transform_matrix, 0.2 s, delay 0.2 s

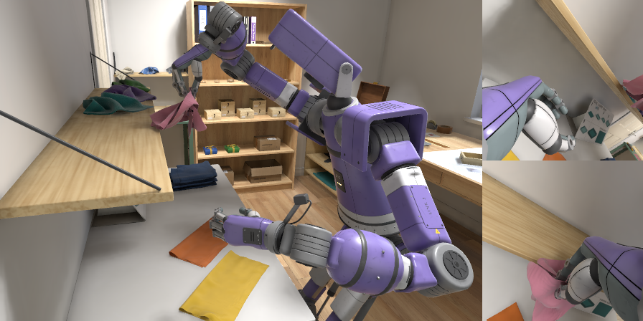R 514 -59 1310, -1 0 -100, 98 -18 -1, 0, tips 12 35 125, 22 49 125, 1 51 126, -13 48 122. L 453 203 1078, 0 -98 -17, -100 0 0, 38, tips 15 -20 124, 21 -73 125, 4 -73 125, -13 -74 122. Base. Camera 626 892 1460, -25 -91 -33, -96 26 2
right matrix: 0.182 0.983 -0.009 0.514 0.983 -0.182 0.001 -0.059 -0.001 -0.009 -1.000 1.310; gripper: 0.000; thumb: 0.012 0.035 0.125; index: 0.022 0.049 0.125; middle: 0.001 0.051 0.126; ring: -0.013 0.048 0.122
left matrix: -0.002 -1.000 -0.002 0.453 -0.173 0.002 -0.985 0.203 0.985 -0.001 -0.173 1.078; gripper: 0.038; thumb: 0.015 -0.020 0.124; index: 0.021 -0.073 0.125; middle: 0.004 -0.073 0.125; ring: -0.013 -0.074 0.122
base: 0.000 0.000 0.000

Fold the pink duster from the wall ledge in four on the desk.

right matrix: 0.183 0.983 -0.002 0.508 0.983 -0.183 0.003 -0.062 0.002 -0.003 -1.000 1.313; thumb: 0.020 0.074 0.105; index: 0.018 0.027 0.114; middle: 0.005 0.039 0.120
left matrix: -0.007 -1.000 0.000 0.448 -0.175 0.001 -0.985 0.201 0.985 -0.007 -0.175 1.080; middle: 0.004 -0.074 0.125
base: -0.051 -0.018 -0.001
